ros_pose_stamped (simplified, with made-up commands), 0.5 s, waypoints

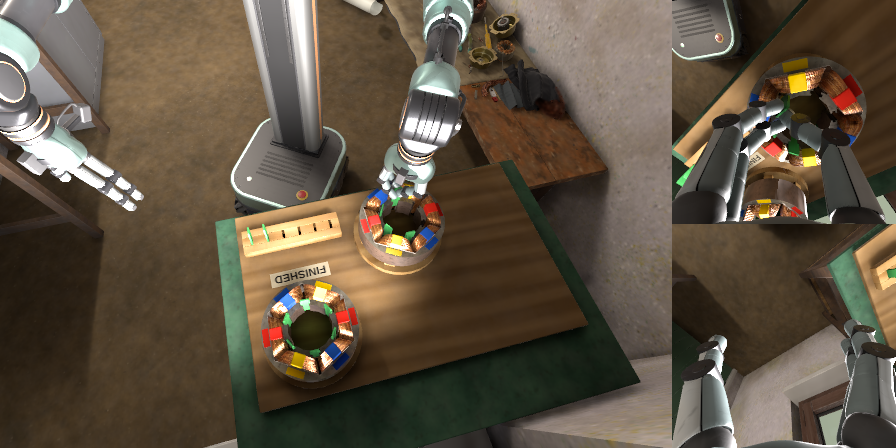R 626 -19 220, 0 0 -100, 0 100 0, 126, tips 0 -75 146, 12 74 147, -12 74 147. L 401 492 143, -10 -5 -99, 19 98 -7, 0, tips 0 4 144, 12 -8 146, -12 -4 145. Base. Camera 807 503 756, -43 -15 -89, -34 94 0
right_pose: {position: {x: 0.6259, y: -0.0193, z: 0.2200}, orientation: {x: 0.000, y: -1.000, z: 0.001, w: 0.001}}
right_gripper: {position: 0.1261}
right_thumb: {thumb_x: 0.0000, thumb_y: -0.0749, thumb_z: 0.1456}
right_index: {index_x: 0.0115, index_y: 0.0737, index_z: 0.1467}
right_middle: {middle_x: -0.0115, middle_y: 0.0737, middle_z: 0.1467}
left_pose: {position: {x: 0.4008, y: 0.4922, z: 0.1428}, orientation: {x: -0.097, y: -0.994, z: 0.031, w: 0.046}}
left_gripper: {position: 0.0000}
left_thumb: {thumb_x: 0.0000, thumb_y: 0.0037, thumb_z: 0.1444}
left_index: {index_x: 0.0115, index_y: -0.0084, index_z: 0.1458}
left_middle: {middle_x: -0.0115, middle_y: -0.0038, middle_z: 0.1451}
base: {forward: 0.0000, left: 0.0000, turn_left: 0.000}

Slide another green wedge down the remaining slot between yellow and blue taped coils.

right_pose: {position: {x: 0.6260, y: -0.0193, z: 0.2199}, orientation: {x: 0.000, y: -1.000, z: 0.001, w: 0.001}}
right_index: {index_x: 0.0115, index_y: 0.0736, index_z: 0.1468}
right_middle: {middle_x: -0.0115, middle_y: 0.0736, middle_z: 0.1468}
left_pose: {position: {x: 0.4007, y: 0.4918, z: 0.1174}, orientation: {x: -0.097, y: -0.994, z: 0.030, w: 0.046}}
left_thumb: {thumb_x: 0.0000, thumb_y: -0.0040, thumb_z: 0.1405}
left_index: {index_x: 0.0115, index_y: 0.0003, index_z: 0.1421}
left_middle: {middle_x: -0.0115, middle_y: 0.0015, middle_z: 0.1427}
base: {forward: 0.0000, left: 0.0001, turn_left: 0.000}
